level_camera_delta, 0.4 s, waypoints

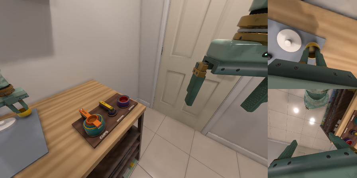R 188 134 149, 0 100 0, -99 0 15, 110. L -600 367 337, 0 100 1, 58 -1 81, 22. Base. Camera 412, 0 55 83, 100 0 0

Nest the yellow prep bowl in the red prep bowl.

R500500500 L499475501499499500503 B500500500
